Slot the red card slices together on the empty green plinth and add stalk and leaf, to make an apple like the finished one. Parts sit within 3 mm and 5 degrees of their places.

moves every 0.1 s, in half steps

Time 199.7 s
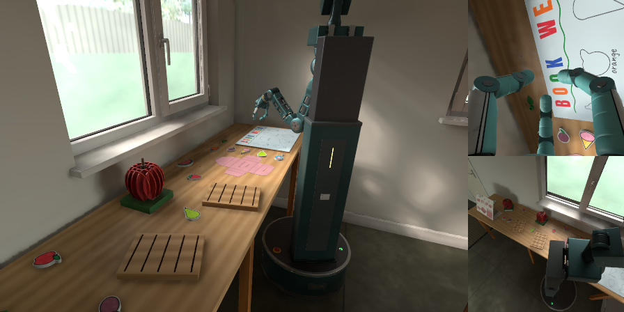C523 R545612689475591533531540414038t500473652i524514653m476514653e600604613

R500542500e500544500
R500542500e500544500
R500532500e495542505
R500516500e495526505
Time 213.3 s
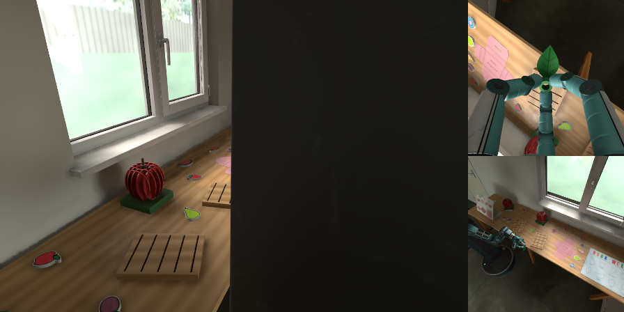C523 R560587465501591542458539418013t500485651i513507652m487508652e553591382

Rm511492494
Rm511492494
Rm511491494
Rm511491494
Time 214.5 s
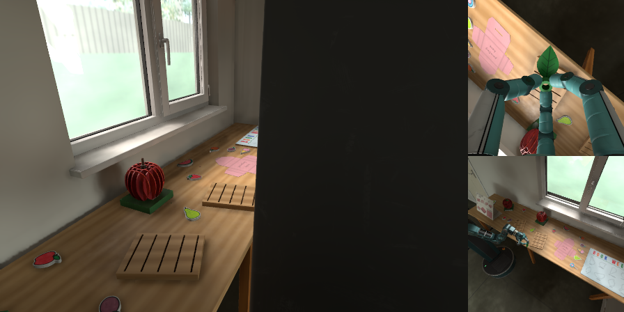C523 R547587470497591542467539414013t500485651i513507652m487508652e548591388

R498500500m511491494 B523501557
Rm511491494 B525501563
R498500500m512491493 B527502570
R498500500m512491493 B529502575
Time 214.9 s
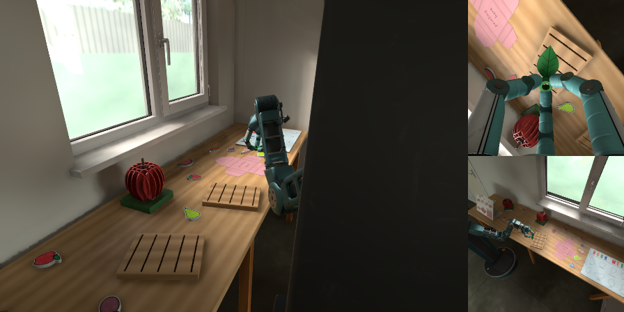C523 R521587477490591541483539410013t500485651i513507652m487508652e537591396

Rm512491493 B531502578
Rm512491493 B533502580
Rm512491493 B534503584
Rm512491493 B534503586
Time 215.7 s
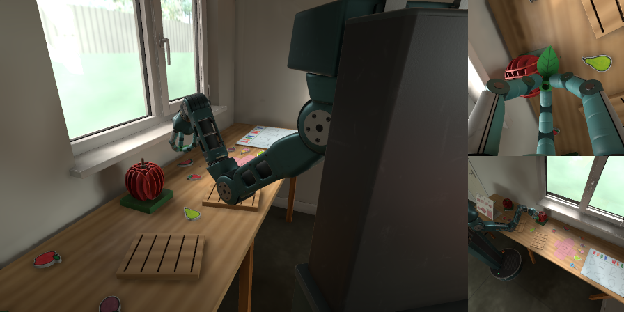C523 R450587472472591531527539412013t500485651i513507652m487508652e502591408

Rm512491493 B530503574
Rm512491493 B528502569
Rm512491493 B525502563
R502498500m512491493 B523502557
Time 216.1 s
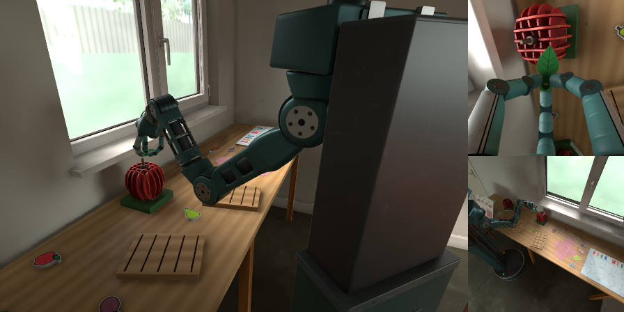C523 R423587460466591525545539419013t500485651i513507652m487508652e487591408

Rm512491493 B520502551
Rm512491493 B517501543
R502500501m512491493 B513501535
Rm512491493 B510501527
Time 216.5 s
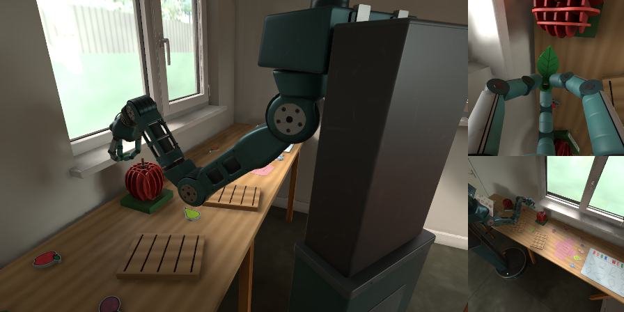C523 R407587450463591520555539426013t500485651i513507652m487508652e477591407

Rm512491493 B507501519
Rm512491493
R502500501m512491493
Rm512491493
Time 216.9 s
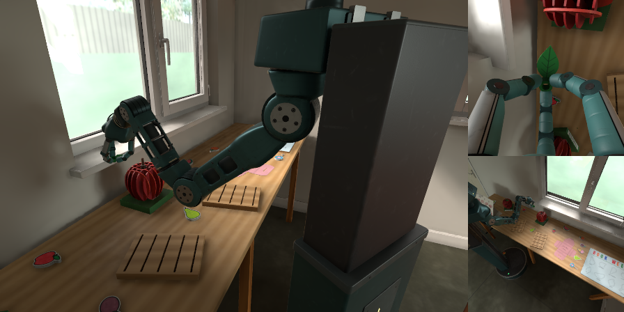C523 R404587448462591519557539427013t500485651i513507652m487508652e475591406

Rm512491493
Rm512491493
Rm512491493
Rm512491493
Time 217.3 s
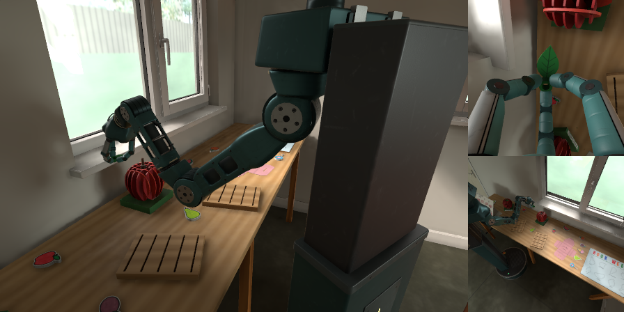C523 R404587448462591519557539428013t500485651i513507652m487508652e475591406

Rm512491493
Rm512491493
Rm512491493
Rm512491493
R502496508498502499500m512491493
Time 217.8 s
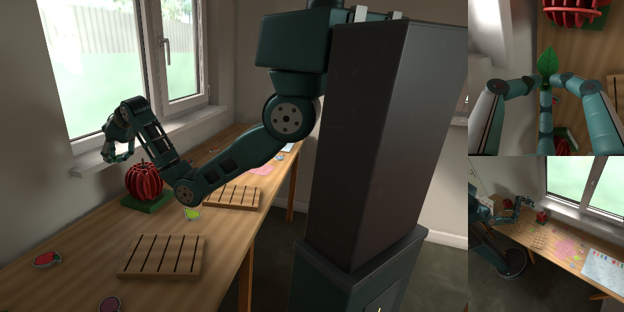C523 R404587447462591519557539428013t500485651i513507652m487508652e475591406

R507488523494510493500t500509496m512491493
R513480546489518486500m512491493
R518476570481528480500m512491493
R524486587478534476500m512491493
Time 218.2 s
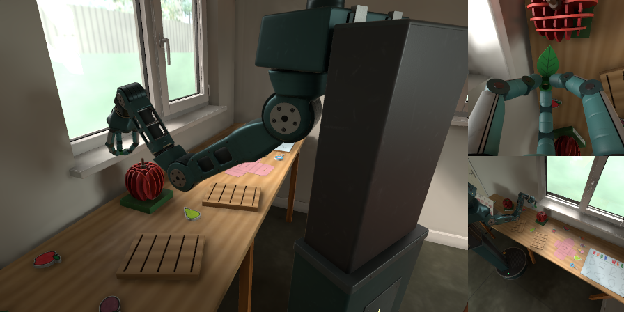C523 R407584458475596514548525416013t500485652i513507652m487508652e470583413

R527508598478538474500m512491493
R526532597478538474500m512491493
R524550585480534478500m512491493
R520554569486526483500m511491493
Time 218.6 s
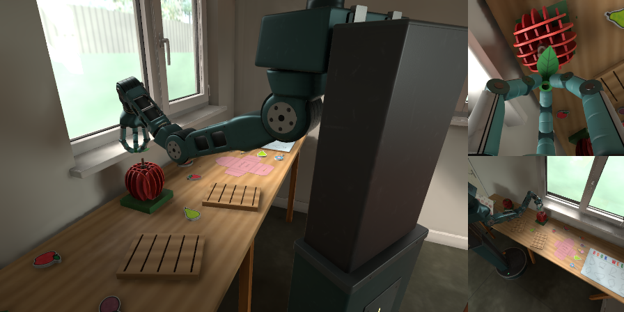C523 R413591477495600503528504404013t500485652i513507652m487508652e468568425

R516546550491518488500m511491493
R509530529496512493500m511491493
R503514512m511491493
Rm511491493
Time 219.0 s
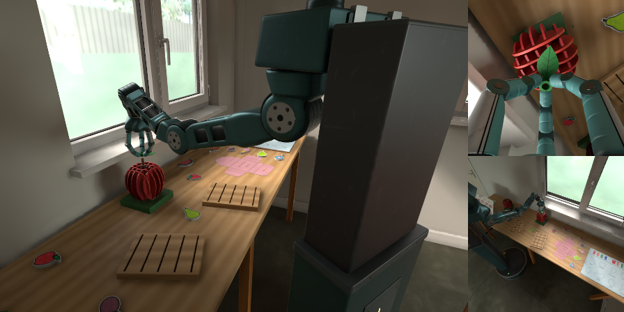C523 R414596482500600500521500402013t500485652i513507652m487508652e468562429

Rm511491493
R500500500m511491493
R500502500m511491493
R500508500m511491493
R498512500m511491493
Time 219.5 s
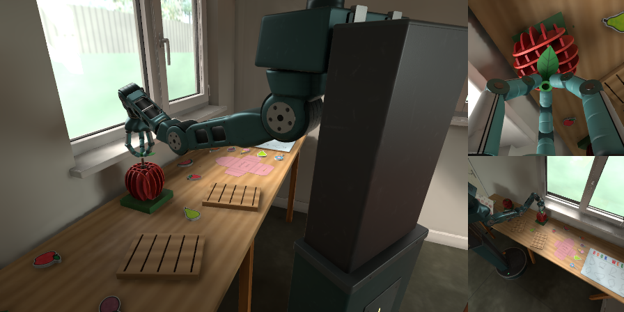C523 R414597482500600500521500402013t500485652i513507652m487508652e468563428

R498512500m511491493
R500508500m511491493
R502506500m511491493
R500506500m511491493
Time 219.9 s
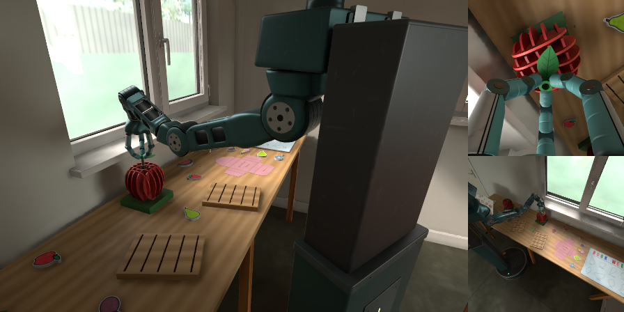C523 R414599482500600500521500402013t500485652i513507652m487508652e468564428

R500508500m511491493
Rm511491493
R500504500m511491493
Rm511491493
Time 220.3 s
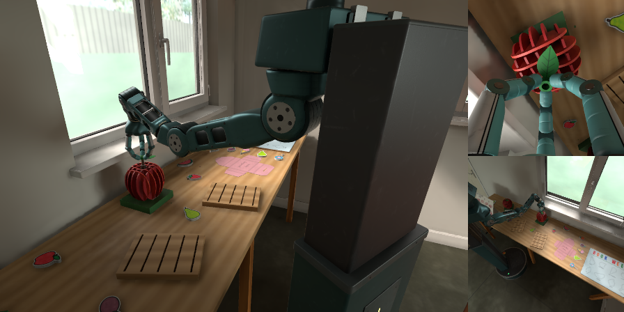C523 R414600482500600500521500402013t500485652i513507652m487508652e468564428

Rm511491493
Rm511491493
R500506500m511491493
R500516500m511491493
R500524500m511491493
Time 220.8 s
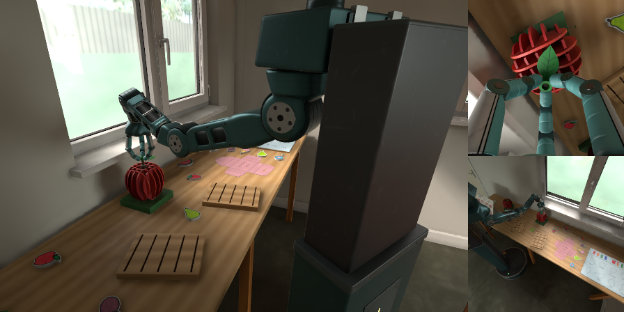C523 R414601482500600500521500402013t500485652i513507652m487508652e468565428

R500524500m511491493
R500522500m511491493
R500520500m511491493
R500518500m511491493
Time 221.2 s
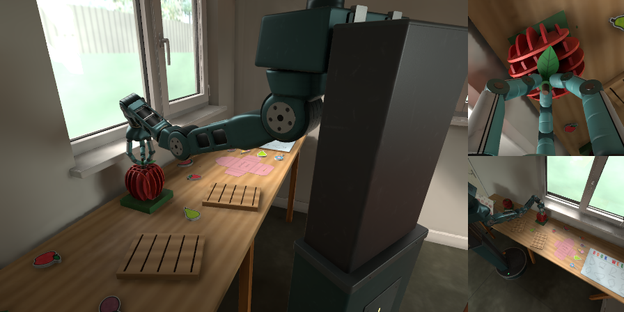C523 R414605482500600500521500402013t500485652i513507652m487508652e469567428

Rm511491493
Rm511491493
Rm510491494
R500504500m510491494
Rt500506497i493496496m506494496
R500502500t500501500i499499500m501499500
R500496500t500499500i501500500m499500500
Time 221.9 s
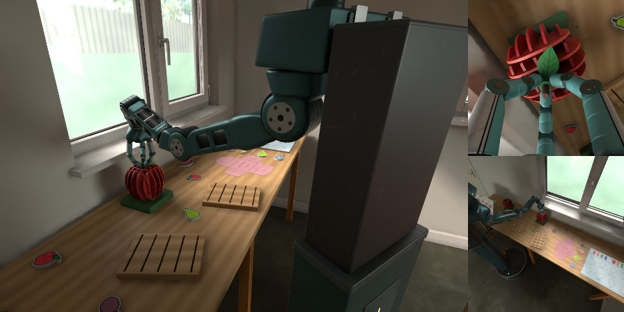C523 R414606482500600500521500402014t500484652i513508652m486508652e469567427

R500480500t500498500i501501500m499501500
R500464500t500498500i502501500m499501500
R502450500t500498500i502501500m498501500
R509446494503500505500t500497500i503502500m497502500
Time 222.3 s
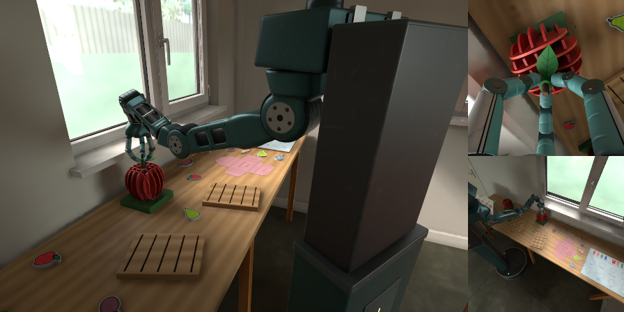C523 R414600482500600500521500402019t500482652i515509652m485509652e468565428

R521440485509500512500t500491500i508505500m492505500
R537442473515500519500i508505500
R547442464520500524500t500493500i507504500m494504500
R554446459521500528500
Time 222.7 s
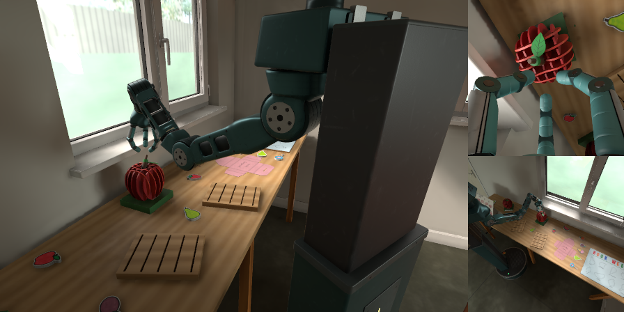C523 R420588478487599510520513403036t500473652i523513652m477513652e472576425

R559454455519500528500
R563466455518500525500
R553478461515500519500
R536488471509500512500
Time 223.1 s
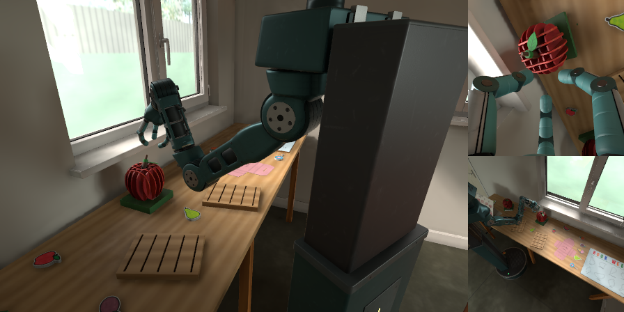C523 R432580469468592523516529406039t500472652i524514652m476514652e480589420

R519494485506500507500
hold
R500500500
hold
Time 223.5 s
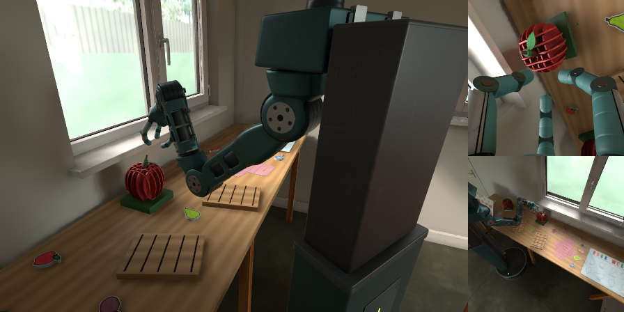C523 R434579468465590525515532407039t500472652i524514652m476514652e482591418

hold
R502500501 B500500501
B500500503
R505500503 B501500505
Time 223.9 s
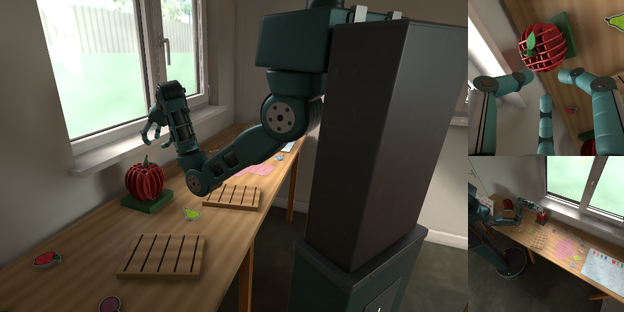C523 R434579467465590525516532407039t500472652i524514652m476514652e481591418

R507500503500502500500 B501500507
R509500504 B501500509
R512500507498504500500 B501500511
R514500509 B502500514
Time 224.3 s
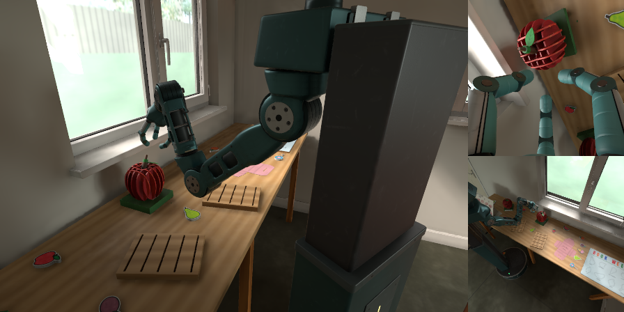C523 R433579466465591524517531407039t500472652i524514652m476514652e480591418

R517500510500504500500 B503500515
R520502514500506500500 B503500516
R524502517500506500500 B503500517
R527500520500506500500 B503500519
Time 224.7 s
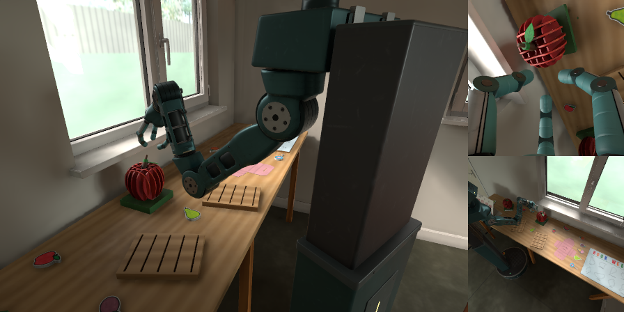C523 R432579465465591524518531407039t500472652i524514652m476514652e479592418

R529498520500506500500 B503500520
R532498521500508500500 B503500521
R532500523500508498500 B504500523
R533500525500508498500 B504500524
